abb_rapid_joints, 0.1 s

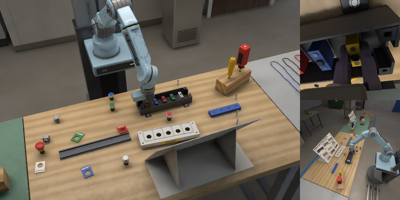R joints -6 43 4 95 -16 49 -1, 600 82 30, -1 0 -100, -1 -100 0, 13. Torso joints 507. Base. Camera 1671 -258 1170, -67 22 -70, 33 94 -2
MoveAbsJ [-6.2,43.1,3.6,95.3,-16.4,49.4,-1.2], vmax, fine, tool0;
g_MoveTo 12.7;
Set_torso [507.5];
Set_base [0.0,0.0,0.0];

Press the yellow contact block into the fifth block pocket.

MoveAbsJ [-6.3,43.2,3.5,94.8,-16.7,50.6,-1.6], vmax, fine, tool0;
g_MoveTo 27.7;
